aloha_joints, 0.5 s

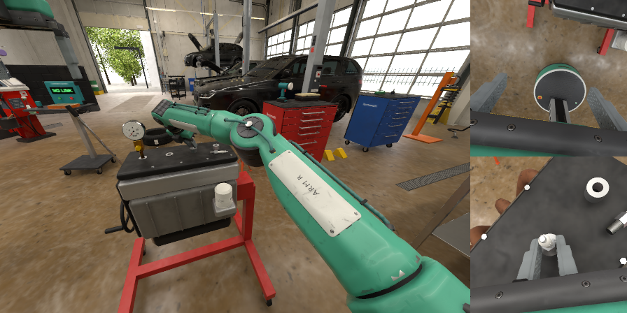R joints 109 -7 -117 34 91 -83 80, 846 -51 38, 43 -37 -82, -66 -75 0, 20. L joints 148 16 -135 50 144 -111 21, 615 238 335, 0 0 -100, 0 -100 0, 110. Torso joints 447. Camera 143 -28 336, 84 -28 -47, -32 -95 0
[2.582, 0.283, -2.361, 0.872, 2.520, -1.939, 0.372, 1.00, 1.908, -0.127, -2.048, 0.591, 1.587, -1.456, 1.394, 0.18, 0.447]

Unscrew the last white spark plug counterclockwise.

[2.583, 0.284, -2.360, 0.876, 2.520, -1.938, 0.373, 1.00, 1.919, -0.103, -2.045, 0.645, 1.581, -1.434, 1.380, 0.00, 0.447]
